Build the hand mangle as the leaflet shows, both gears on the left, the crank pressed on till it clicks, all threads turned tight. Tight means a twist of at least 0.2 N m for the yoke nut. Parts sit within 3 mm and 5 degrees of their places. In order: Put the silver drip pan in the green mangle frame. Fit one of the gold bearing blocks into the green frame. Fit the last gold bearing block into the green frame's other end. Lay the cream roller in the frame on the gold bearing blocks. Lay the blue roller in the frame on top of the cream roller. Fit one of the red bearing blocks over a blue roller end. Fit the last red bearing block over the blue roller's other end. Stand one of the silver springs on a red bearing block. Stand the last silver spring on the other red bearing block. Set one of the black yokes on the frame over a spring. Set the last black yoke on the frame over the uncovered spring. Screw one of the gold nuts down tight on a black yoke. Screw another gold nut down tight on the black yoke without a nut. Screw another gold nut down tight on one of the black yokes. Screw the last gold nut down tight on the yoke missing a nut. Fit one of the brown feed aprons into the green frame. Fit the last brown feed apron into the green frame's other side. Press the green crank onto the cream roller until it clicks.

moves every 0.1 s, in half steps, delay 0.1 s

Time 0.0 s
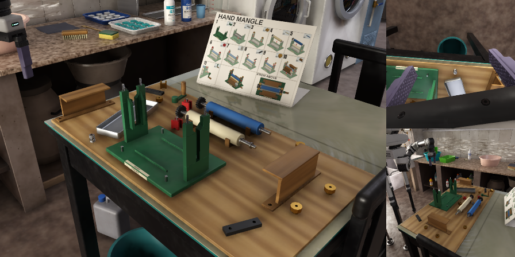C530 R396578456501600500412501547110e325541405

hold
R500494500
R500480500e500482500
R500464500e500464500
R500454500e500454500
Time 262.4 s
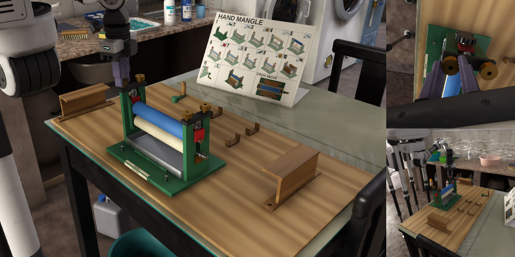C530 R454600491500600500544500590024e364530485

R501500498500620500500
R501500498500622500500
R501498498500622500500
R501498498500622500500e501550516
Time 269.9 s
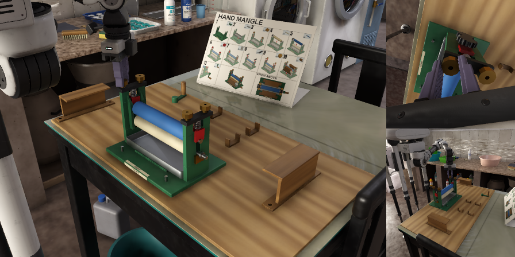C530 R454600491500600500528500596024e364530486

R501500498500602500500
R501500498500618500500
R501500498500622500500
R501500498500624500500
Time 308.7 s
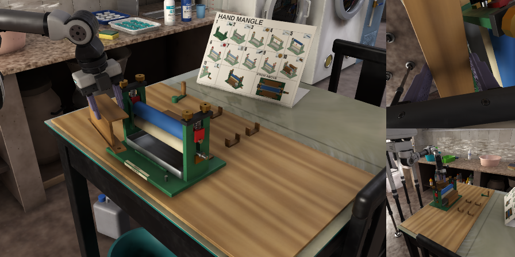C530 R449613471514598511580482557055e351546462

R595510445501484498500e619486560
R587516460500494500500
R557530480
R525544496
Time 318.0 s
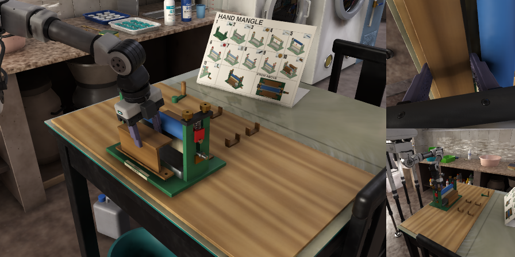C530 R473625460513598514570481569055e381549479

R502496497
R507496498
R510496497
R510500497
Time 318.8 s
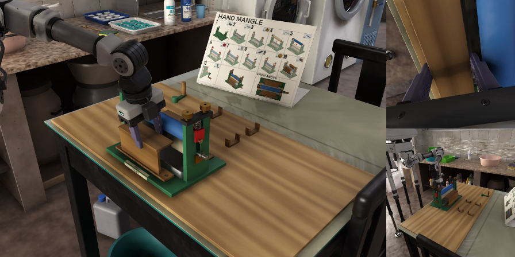C530 R474626459512598514571482568056e383549479

R504510501
R504510501
R504510501
R504510501
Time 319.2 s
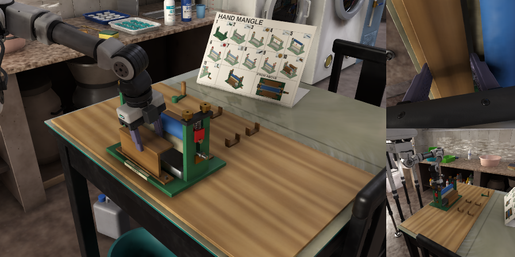C530 R474628459512598514571482568055e384550479

R500500500500500500500
R502498501501500498500
hold
hold
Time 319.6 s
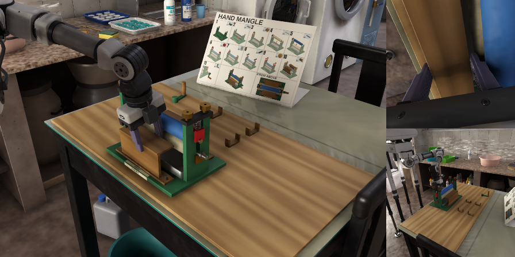C530 R474628459512598514571482568055e383550479

hold
hold
R503500502500500497510
R504500501500500497506
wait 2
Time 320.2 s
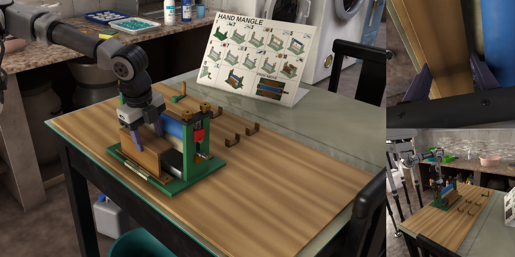C530 R474628459512598513571482568055e383551479

hold
hold
R500500503501500498500
hold
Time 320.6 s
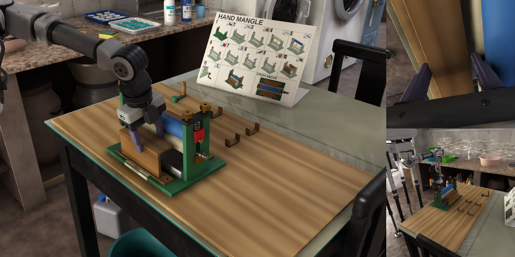C530 R475628459513598514571481568061e383551479

hold
R497484498
R492464494
R485444487
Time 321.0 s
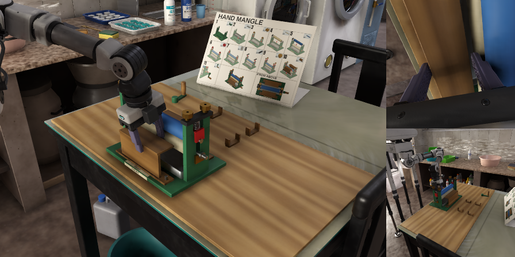C530 R475627459514598514570480568061e383550479

R485434487500500500481
R502434511
R522440544
R535452578
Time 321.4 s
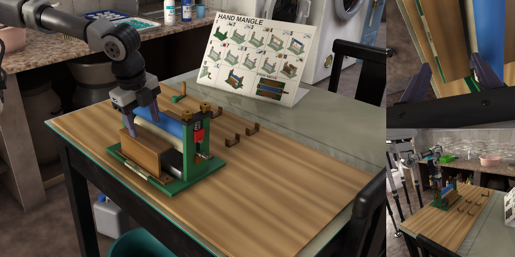C530 R473614458514598514570480568061e379543477

R538464597
R537476609
R533488614
R528500617503500500500
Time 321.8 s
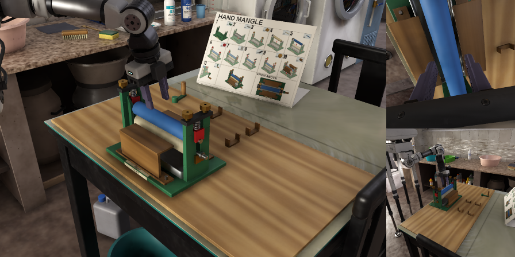C530 R480606477514598513571481568042e382542477

R525508618
R521516617510510497500
R520522619518524496500
R516526621530542497500
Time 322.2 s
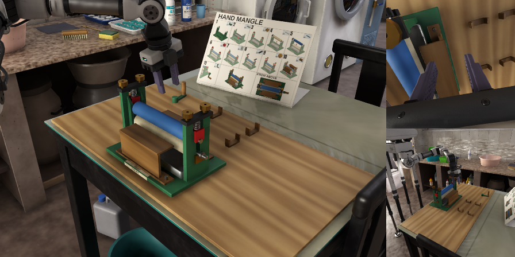C530 R485607501515598515572479566042e387545479

R516530621540556500500
R511536620550564502500
R510538619556568504500
R506542616558568508500
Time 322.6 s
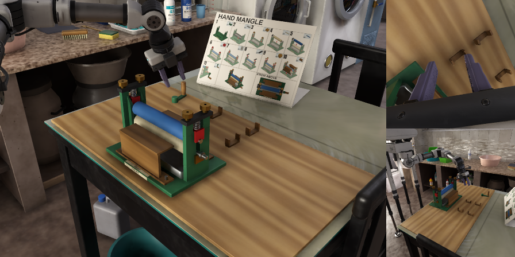C530 R488613527523592532590467528042e388551481

R504546612559564514500
R501552610561558518500
R499554603560552519500
R494556590551542518500
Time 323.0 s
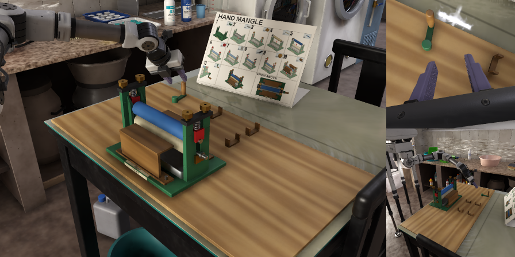C530 R489623551535576554593476473042e388558481

R491552573539532514500
R492544548524518508500
R494530528512508504500
R496516512
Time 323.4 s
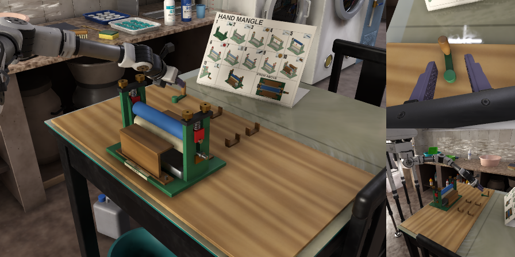C530 R487633567542563565585497448042e391567482

R499506504
hold
hold
R498512496e500502500
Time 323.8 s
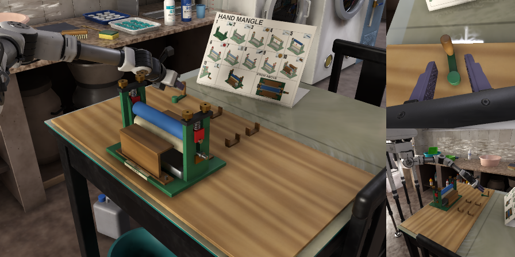C530 R487635569542562566585499447042e392568482

R495526494500502500500
R495544494
R495552496
R497542498
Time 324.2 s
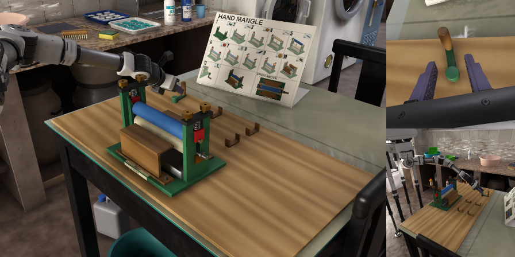C530 R486641568542562566584499446042e391571481

R498526499
R500512500
R500504500
hold
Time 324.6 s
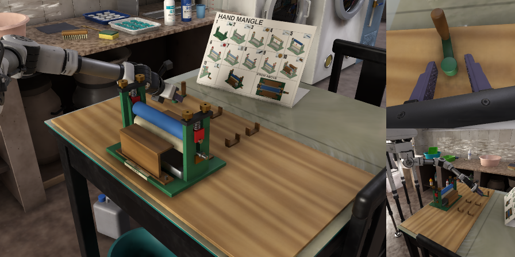C530 R485647568542562566584499446042e392577481

R500500500500500500460
R500500500500500500460
R500500500500500500460
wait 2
R500500500500500500473
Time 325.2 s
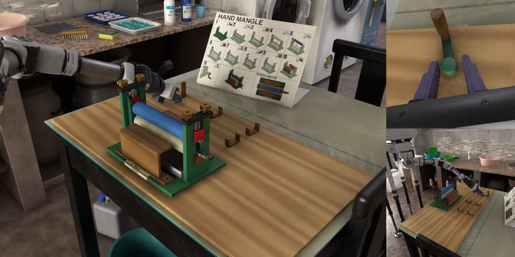C530 R485647568542562566584499446027e392577481

hold
hold
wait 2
R501482498e500482503
R502460497e495466504
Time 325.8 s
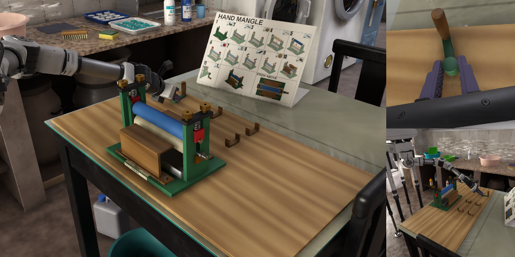C530 R485647568542562566584499447023e392577481

R509428492e494448505
R519410481e490438503
R539406464e502440504
R557420445
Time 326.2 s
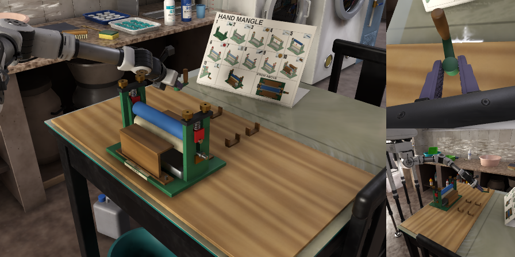C530 R488631565542562566584499446023e390567482

R572436429
R575452421e534476505
R574460416e541478505
R572464412e542478504
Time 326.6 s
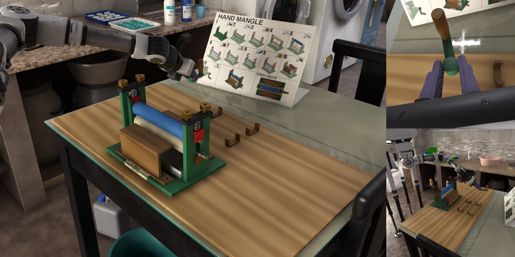C530 R503618550542562566584499446023e394559482

R567470408
R564472406
R561474401500502503500e552484501
R554478396501504508500e558474498
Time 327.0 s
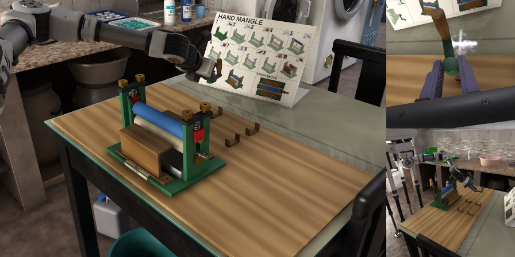C530 R517612530543562566584499446023e403556483

R545484392506512529500e570452492
R536490390508522550500
R527496389509530566500
R518502387507536575500
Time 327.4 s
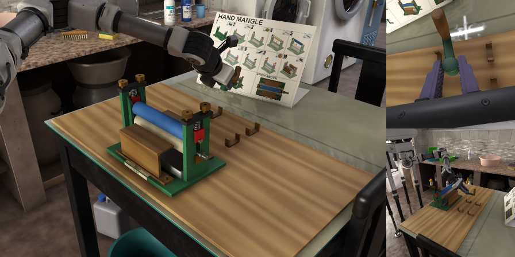C530 R527609507533569564575522437023e418547481

R511506387505542581500
R506512388501544583500
R500518388497546582500
R496522390491548580500
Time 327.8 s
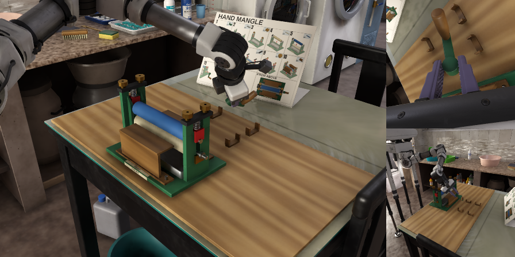C530 R529611482508580559529555422023e439536473

R492524392486548579500
R485530392482548579500
R480538391477548575500
R476544391474546570500
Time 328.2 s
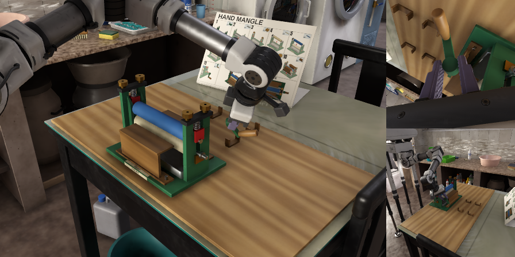C530 R527616459480583552468544416023e457537464

R470548396474542563500e566536454
R466550408475536554500e555526456
R464540441480526537500e531520475
R463528476486514522500
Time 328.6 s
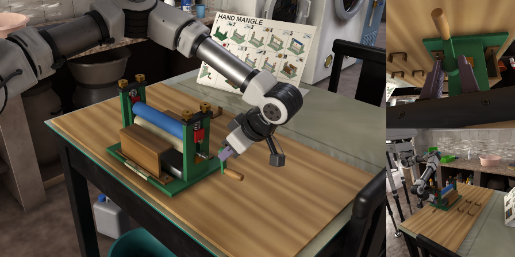C530 R520626438459579545432507427023e471544454

R469514502493506510500
R479504512
R490500510
hold
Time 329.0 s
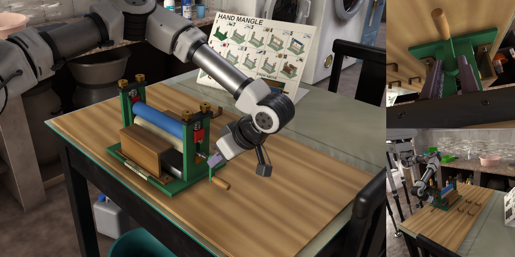C530 R515629438456578544429499430023e470546455

R500500500
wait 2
R496500502499500502500
R492502504499502502500
R490504503499504502500
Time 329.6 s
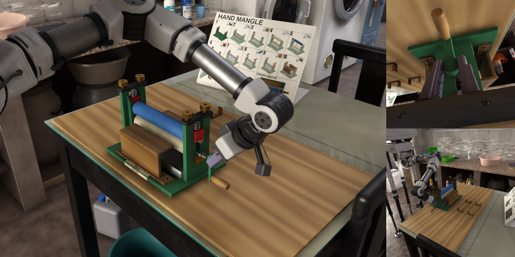C530 R514629438456578544429499430023e470546456

R490504503499504502500
R491502506
R491502506500502500500
R492500507
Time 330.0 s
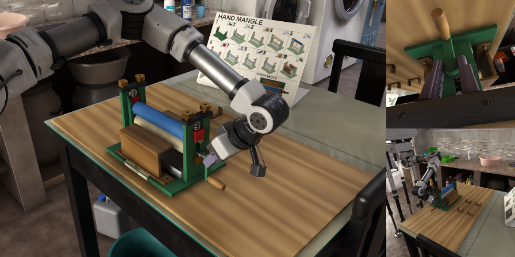C530 R512630439456578544427497431023e468546457

R491500508
R491500508
R492500507
R492500507
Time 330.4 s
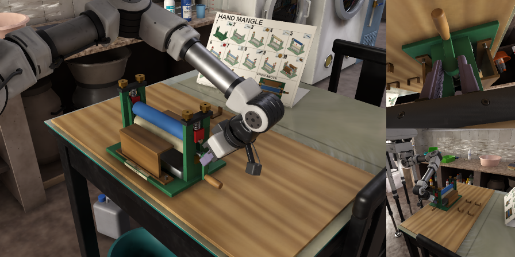C530 R510630441456578544427498432023e467545458

R491500508
R490500510
R490502510
R500500500500500500500
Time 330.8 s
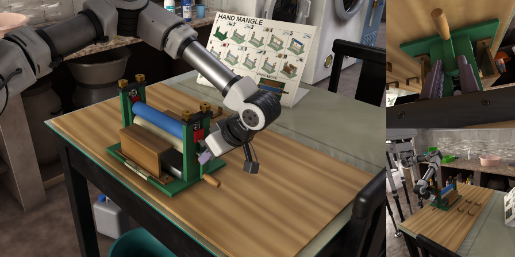C530 R510630442457579544427498432023e465544459

hold
hold
hold
hold
hold
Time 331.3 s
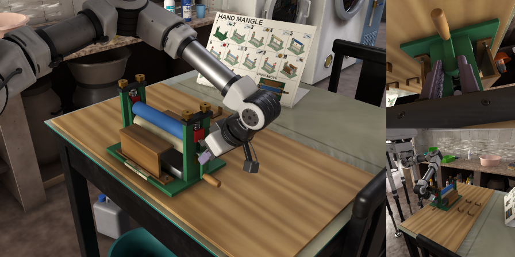C530 R510630442457579544427498432023e465544460

hold
R500502500500500503500
R501502498
R504502495
R506502495
hold
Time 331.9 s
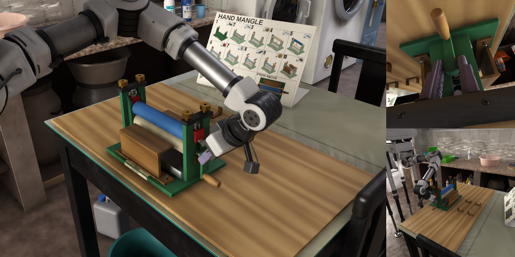C530 R510630442456578544427497432023e466545459

R500500500
hold
hold
hold
